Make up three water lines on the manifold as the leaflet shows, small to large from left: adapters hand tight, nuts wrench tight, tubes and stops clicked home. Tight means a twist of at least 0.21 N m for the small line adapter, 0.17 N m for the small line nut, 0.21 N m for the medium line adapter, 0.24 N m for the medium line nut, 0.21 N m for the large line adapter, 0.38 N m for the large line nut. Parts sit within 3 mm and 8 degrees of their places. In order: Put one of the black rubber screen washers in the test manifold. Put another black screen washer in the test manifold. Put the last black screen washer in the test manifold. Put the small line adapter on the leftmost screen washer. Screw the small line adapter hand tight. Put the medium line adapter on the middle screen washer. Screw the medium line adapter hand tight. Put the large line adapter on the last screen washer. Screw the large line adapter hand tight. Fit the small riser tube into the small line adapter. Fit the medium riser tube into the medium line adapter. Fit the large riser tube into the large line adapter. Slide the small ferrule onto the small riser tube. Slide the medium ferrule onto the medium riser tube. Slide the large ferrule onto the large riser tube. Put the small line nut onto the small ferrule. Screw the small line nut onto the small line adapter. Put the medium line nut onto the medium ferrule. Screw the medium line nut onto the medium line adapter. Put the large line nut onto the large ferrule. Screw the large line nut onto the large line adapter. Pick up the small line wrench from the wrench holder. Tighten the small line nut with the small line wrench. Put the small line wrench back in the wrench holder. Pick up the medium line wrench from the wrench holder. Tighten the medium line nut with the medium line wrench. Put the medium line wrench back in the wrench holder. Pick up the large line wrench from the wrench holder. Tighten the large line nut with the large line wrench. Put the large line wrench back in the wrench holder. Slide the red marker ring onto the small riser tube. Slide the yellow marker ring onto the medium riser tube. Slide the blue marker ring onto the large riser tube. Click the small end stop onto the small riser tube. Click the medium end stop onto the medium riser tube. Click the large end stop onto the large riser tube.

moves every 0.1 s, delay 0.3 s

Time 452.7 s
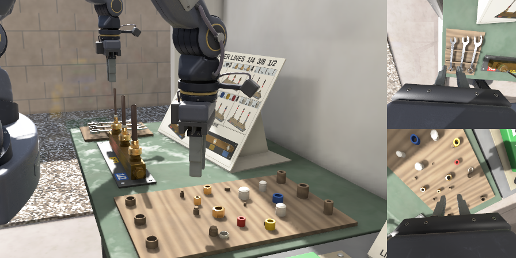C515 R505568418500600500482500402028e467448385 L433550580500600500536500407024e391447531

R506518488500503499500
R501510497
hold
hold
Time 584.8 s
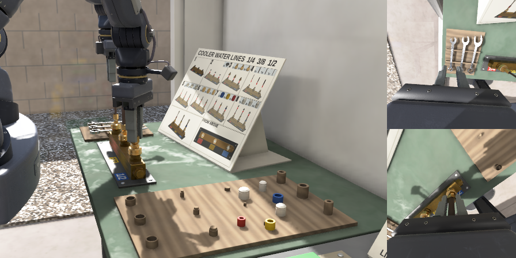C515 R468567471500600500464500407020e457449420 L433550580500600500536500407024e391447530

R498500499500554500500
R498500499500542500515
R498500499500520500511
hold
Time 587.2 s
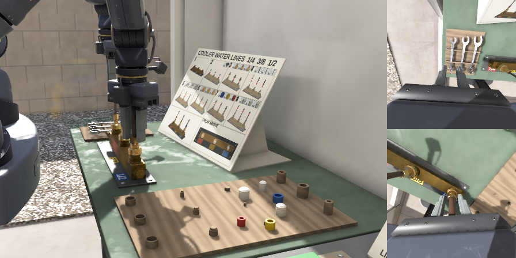C515 R467567471500600500588500452031e469455413 L433550580500600500536500407024e391447530

R499499499500447500500
R500500499500446500500
R500500499500445500500
R499499499500446500500
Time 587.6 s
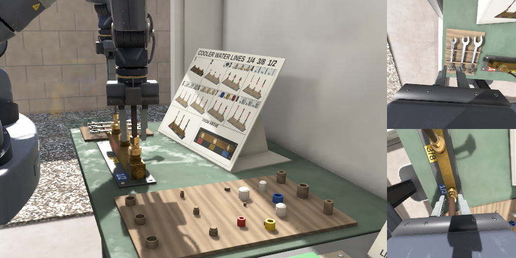C515 R467567471500600500596500530031e475460410 L433549580500600500536500407024e391447530

R499499499500446500500
R500500499501446500500e512515493
R500500499501445500500
R499500499500447500500
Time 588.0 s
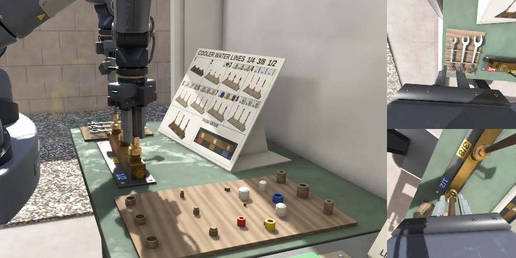C515 R467567471500600499545501589031e480466407 L433550580500600500536500407024e391447530

R499499499500446500500e510516496
R499499499500458500500
R500500498500480500500
hold
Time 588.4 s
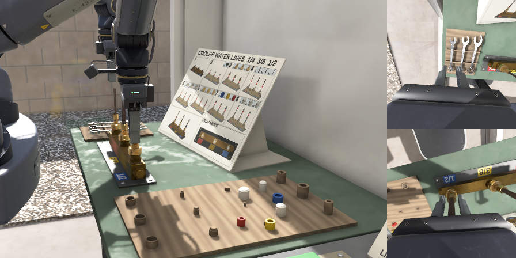C515 R467567471500600500466500594031e485471405 L433550580500600500536500407024e391447530

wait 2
R499499499501500500497
R499499499501500500496
R500499499500500500508
hold
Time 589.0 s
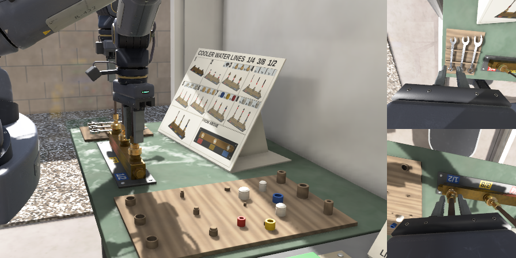C515 R467567471500600500441500581031e487475403 L433550580500600500536500407024e391447530

R499499499500500500497
hold
hold
R500500499
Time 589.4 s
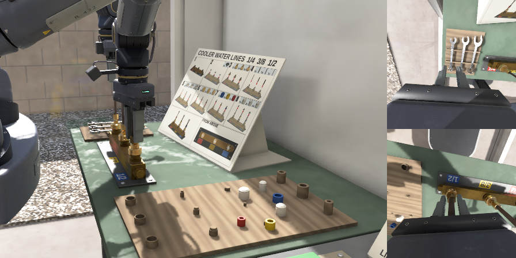C515 R467567471500600500441500581027e487474403 L433550580500600500536500407024e391447530

R500500499500500500497
hold
R499499499500500500497
hold
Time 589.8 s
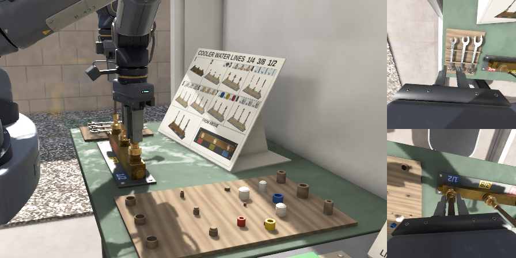C515 R467567471500600500441500581024e487474403 L433550580500600500536500407024e391447530

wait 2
R499499499500512500500
R499499499500532500500
R499499499500546500500
R499499499500551499500e492489504
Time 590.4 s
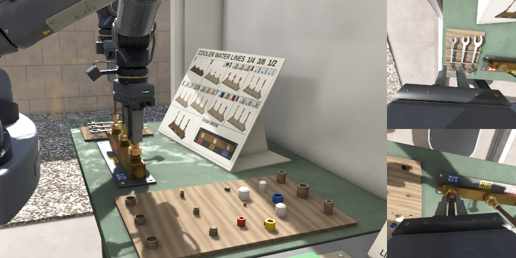C515 R467567471500600500443500582020e487474403 L433550580500600500536500407024e391447530

R499499499500552499500
R499499499500552500500
R499499499500552500500
R499499499500552500500
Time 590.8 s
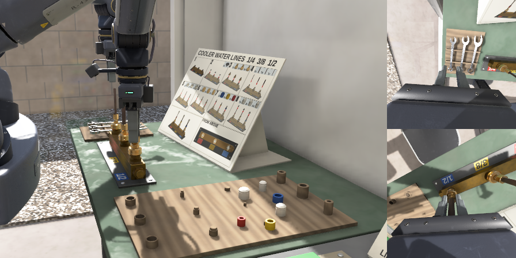C515 R467567471500600500506500600020e484470405 L433550580500600500536500407024e391447530

R499499499500552500500
R499499498500552500500e491490506
R499499498500552500500
R499499498500551500500
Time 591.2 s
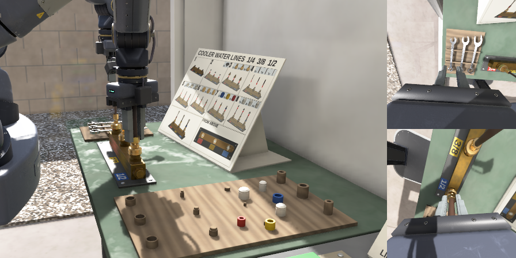C515 R467567472500600500574500567020e479464408 L433550580500600500536500407024e391447530

R499499498500552500500
R499499498500551500500
R499499498500552500500
R498499498500552500500
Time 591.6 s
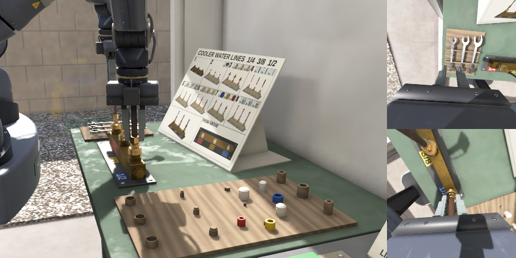C515 R468567472500600500600500497020e474459410 L433550580500600500536500407024e391447530

R498499498500551500500e488493508
R498499498500552500500
R498499498500552501500
R498499499500551501500
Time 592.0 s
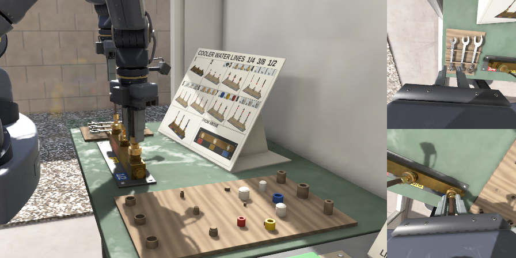C515 R468567472500600500569500428020e468455414 L433550580500600500536500407024e391447530

R498499499500551500500
R498499499500551500500
R498499499500553500500
R498499499500551500500
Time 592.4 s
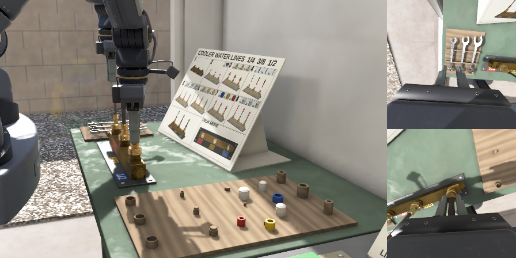C515 R468567471500600500500500400020e462451418 L433550580500600500536500407024e391447530

R498499499500547500500e487497509
R498499499500539500500
R498499499500533500500
R498499499500531500500
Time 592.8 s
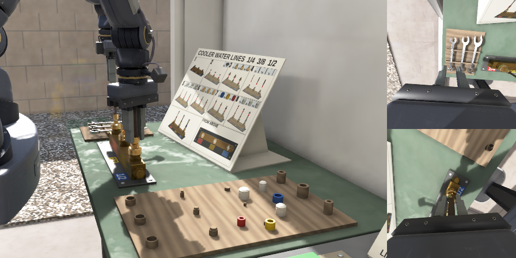C515 R468567471500600500431500428020e453448423 L433550580500600500536500407024e391447530

R499499499500530500500
R499499499500530500508
R499499498500524500500
R499499498500512500508
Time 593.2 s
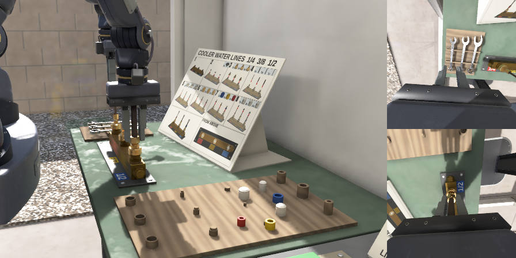C515 R467567472500600500405500470022e449447426 L433550580500600500536500407024e391447530

hold
hold
hold
hold
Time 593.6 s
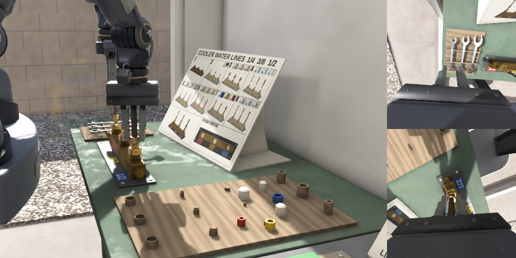C515 R467567472500600500400500496023e445447428 L433550580500600500536500407024e391447530

R499499499500500500514
R499499499500500500513
hold
hold
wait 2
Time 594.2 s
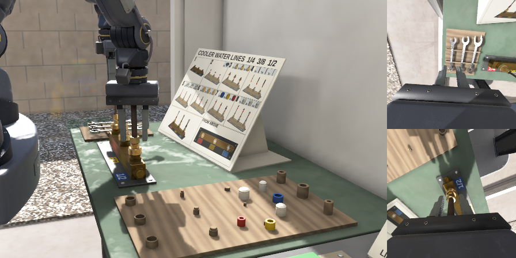C515 R467567471500600500400500496037e445447428 L433550580500600500536500407024e391447530

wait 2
R499491498501496500500 L499507498
R499482498501491500500 L498516498
R500473499500486500500 L497530497
R500467499500482500500 L496542496
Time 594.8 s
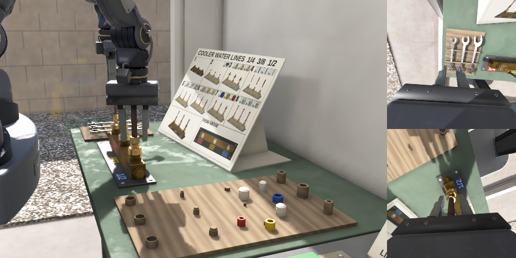C515 R467567471500600500400500496036e445447428 L433550580500600500536500407024e391447530

R499465499500481500500 L495548496
R500465498500481500500 L495546497
R501467497499481500500 L497536497
R503472495500481500500 L498522498
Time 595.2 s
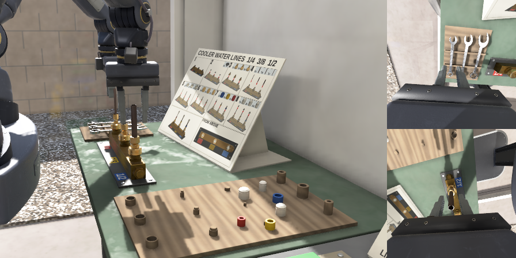C515 R467555471500600501404500474036e444442420 L431565580500600499536500407024e395451535

R506478491500481500500e506496481 L499510499
R510484487500482500500
R513491484500481500500
R516497481500481500500
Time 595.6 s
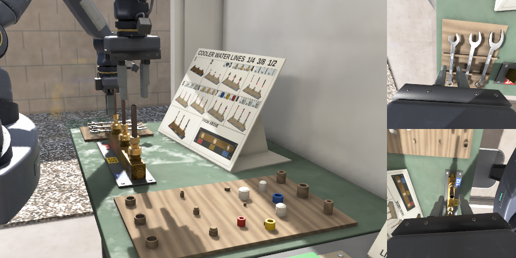C515 R468542470500600501415500447036e443438411 L430579579500600499536500407024e399458541

R519503477499482500500
R521506475500481500500
R522508473500481500500
R522509473500481500500
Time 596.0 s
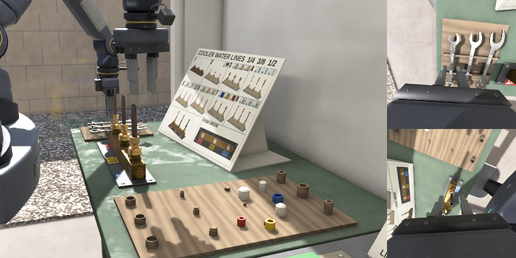C515 R475539463500600500433500426036e447438404 L430579579500600500536500407024e400459541

R522509473500481500500
R522509473500481500500
R523509473500480500500
R523509473500480500500
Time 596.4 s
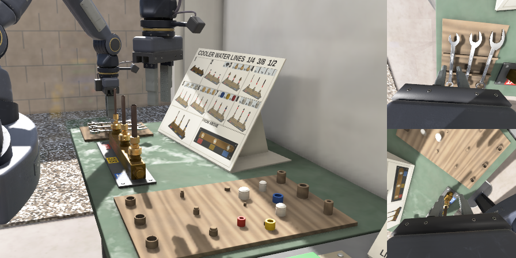C515 R485543453500600500456500410036e451439397 L430579579500600500536500407024e400459541

R522508474500481500500
R522508474500482499500
R522508473500481499500
R522508473500481500500
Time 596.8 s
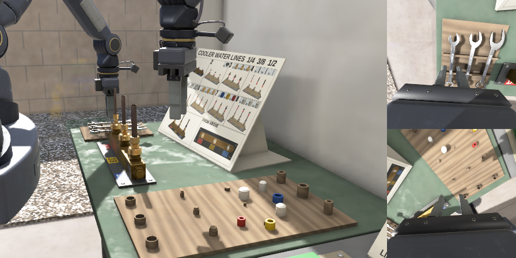C515 R495547442499600500484500401036e456441391 L430579579500600500536500407024e400459541

R522509474500481500500
R522509474500481500500 L500499499
R523509473500481500500
R523508473500481499500
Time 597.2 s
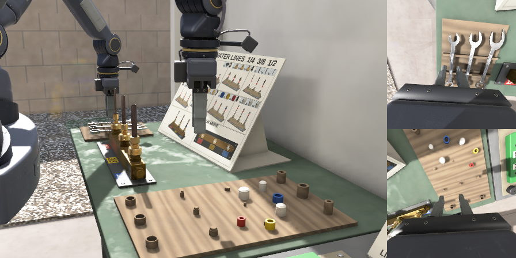C515 R505550431499600500512500401036e461444386 L430579579500600500536500407024e400459541

R523509473500480499500
R521508474500481500500
R517507478500485500500
R513505484500489499500
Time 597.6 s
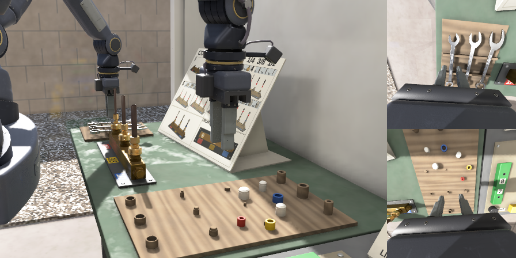C515 R515554420500600500540500408036e466448381 L431579579500600500536500407024e400459541

R507502491500493499500
hold
hold
hold
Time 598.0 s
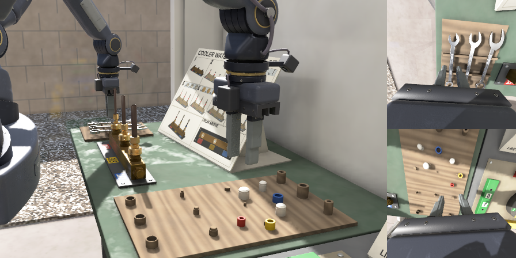C515 R522557412500600500558500419036e470451376 L431579579500600500536500407024e400459541

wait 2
L499503499
L499507499
L500512500
L500515500
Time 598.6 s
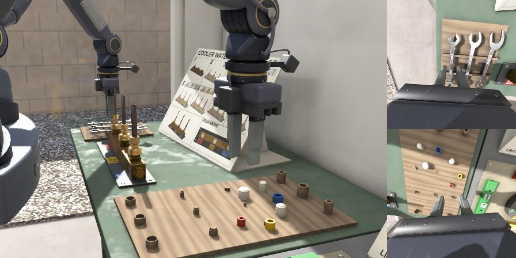C515 R522557411500600500559500419036e470452376 L431579579500600500536500407024e400459541

L500514499
L499510499
L499504500
hold
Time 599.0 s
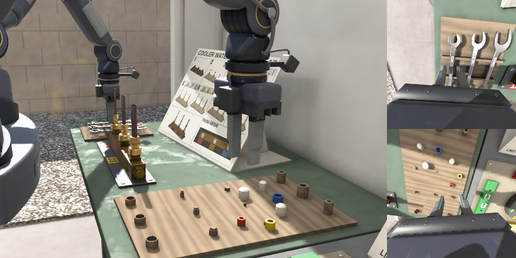C515 R522557411500600500559500419036e470452376 L431584579500600500536500407024e401462543

hold
L500499499500500500476
hold
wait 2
L499499499
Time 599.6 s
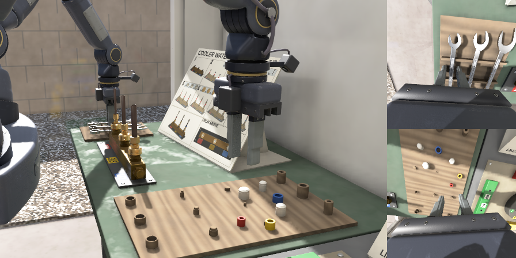C515 R522557411500600500559500419036e470452376 L431586579500600500536500407024e402464544

hold
hold
hold
L499491498
L498482493
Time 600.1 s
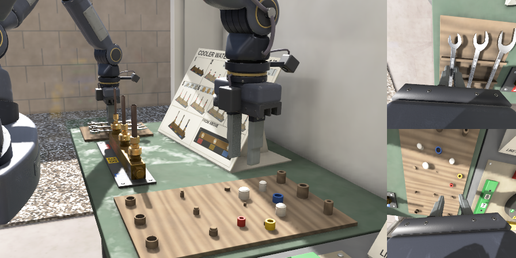C515 R522557411500600500559500419036e470452376 L431586579500600500536500407010e402463544

L495473480500498500500
L491470466500495500500
L489467457500494500500
R500500499 L488468454500494500500
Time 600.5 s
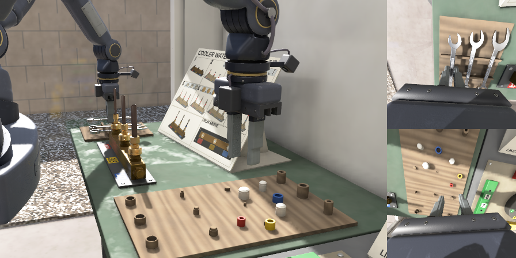C515 R522557412500600500559500419036e470452376 L430582577500600500536500407010e401461543

L489469455500495500500
L489470455499495500500
L488469454499494500500
L488469455500494501500
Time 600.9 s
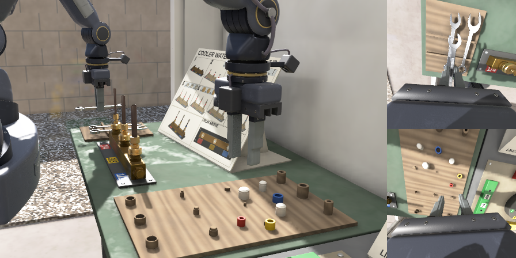C515 R522557411500600500559500419036e470452376 L426568559500600500544500410010e394447530

L488470455500494501500
L489474458499495500500
L493489471499497500500
L496504484499498500500
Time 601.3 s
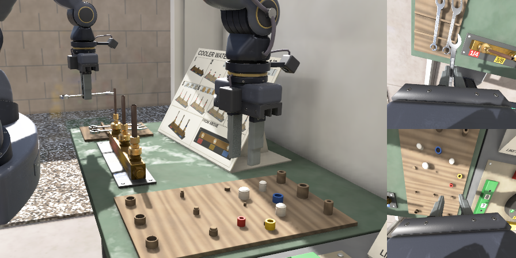C515 R522557411500600500559500419036e470452376 L422555540500600500552501415010e381437516

L499507494
hold
hold
L499499499
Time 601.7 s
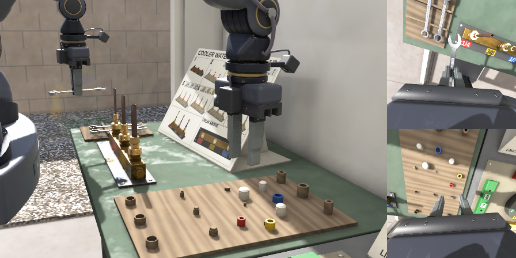C515 R522557411500600500559500419036e470452376 L419552529500600499556500417010e371435510

hold
L500502496
L502506491
L505512483
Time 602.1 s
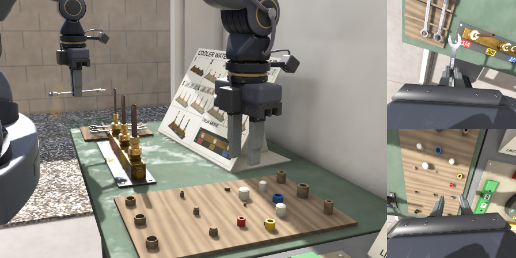C515 R522557411500600500559500419036e470452376 L419553529500600499556499417010e371435510

L506516476
L507520471
L508521470500499500500
L509520474
